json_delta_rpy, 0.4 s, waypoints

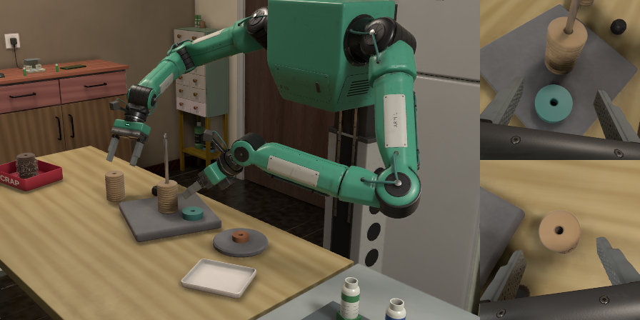R 571 -331 116, 49 25 -84, 45 -90 0, 82. L 498 -3 112, 34 -69 -64, -90 -44 1, 82. Base. Camera 1205 1216 659, -54 -78 -32, -82 57 0

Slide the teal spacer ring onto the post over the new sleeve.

{"right": {"position": {"x": 0.0, "y": 0.1, "z": 0.1}}, "left": {"position": {"x": -17.5, "y": 38.4, "z": -22.2}, "rotation": {"roll": -0.1, "pitch": 0.0, "yaw": -0.1}}, "base": {"forward": 0.0, "left": -0.1, "turn_left": 0.0}}
